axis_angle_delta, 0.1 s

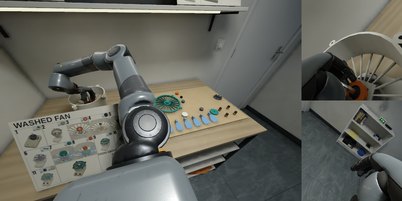R 435 -268 267, -1 0 -100, 100 1 -1, 96, tips 17 -13 122, 29 106 123, 6 107 125, -18 107 121. L -201 692 115, 1 -1 -100, -32 -95 0, 40, tips 16 -16 123, 26 -73 124, 6 -72 125, -13 -40 60. Base. Head 76 40. Camera 70 83 552, 19 75 -64, 97 -24 0

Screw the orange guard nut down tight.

right position: 0.0 0.0 0.0; thumb: 0.0 0.0 0.0; index: 0.0 0.0 0.0; ring: 0.0 0.0 0.0
left position: 0.0 0.0 0.0; rotation: 0.01 -0.02 -1.00 26.5; gripper: 2.5; thumb: 0.1 -0.9 -0.1; index: 0.0 0.4 0.0; middle: 0.0 0.4 -0.1; ring: 0.0 0.0 -0.2
base: 0.0 0.0 0.0
